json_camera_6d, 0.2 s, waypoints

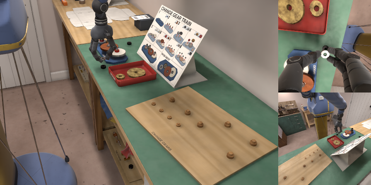R -184 -183 1479, -1 83 55, -90 23 -37, 18, tips 0 -22 176, 15 18 178, -15 18 178. Base. Camera 1571, 1 -84 -54
{"arm": {"position": [-0.184, -0.183, 1.479], "rotation": [0.439, 0.499, -0.747, -0.898, 0.232, -0.373], "gripper": 0.018, "thumb": [0.000, -0.022, 0.176], "index": [0.015, 0.018, 0.178], "middle": [-0.015, 0.018, 0.178]}, "base": [0.000, 0.000, 0.000]}

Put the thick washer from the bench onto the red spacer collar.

{"arm": {"position": [-0.173, -0.219, 1.480], "rotation": [0.574, 0.458, -0.678, -0.819, 0.305, -0.487], "gripper": 0.003, "thumb": [0.000, -0.015, 0.174], "index": [0.015, 0.013, 0.176], "middle": [-0.015, 0.012, 0.176]}, "base": [0.000, 0.000, 0.000]}
